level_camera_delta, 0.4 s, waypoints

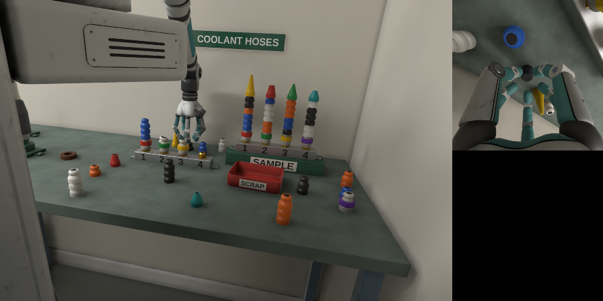R -130 315 1038, 0 100 0, -94 0 34, 39, tips 0 -28 147, 27 -9 146, 16 22 147, -16 22 146, -26 -8 146. Base. Camera 1231, 2 33 94, 100 -6 0

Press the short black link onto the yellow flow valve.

R500503500500500500501t500500500i500500500m500500500r500500500l500500500
